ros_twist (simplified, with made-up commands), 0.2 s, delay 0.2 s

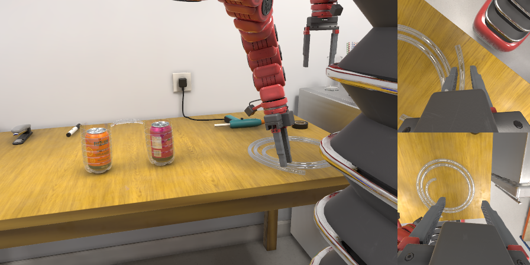R 674 -269 275, 0 0 -100, -17 -99 0, 70. L 500 -86 35, -18 -16 -97, -67 74 0, 24. Camera -276 307 391, 94 -18 -30, -20 -98 -3

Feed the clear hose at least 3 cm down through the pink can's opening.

right_twist: {linear: {x: 0.000, y: 0.000, z: 0.000}, angular: {x: 0.00, y: 0.00, z: 0.00}}
right_gripper: {position: 0.070}
left_twist: {linear: {x: 0.027, y: 0.035, z: -0.018}, angular: {x: 0.01, y: -0.01, z: -0.19}}
left_gripper: {position: 0.024}
